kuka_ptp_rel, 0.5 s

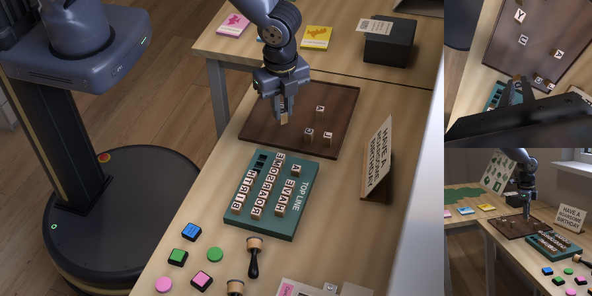R joints 3 58 75 0 47 42, 580 -28 90, 1 0 -100, 71 70 1, 17. Torso joints 547. Base. Camera 850 -839 869, -33 62 -72, 92 37 -10

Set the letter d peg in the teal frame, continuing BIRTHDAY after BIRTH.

PTP_REL {A1 11.85, A2 0.73, A3 -0.59, A4 0.26, A5 -0.01, A6 25.05}
GRIP(0.0)
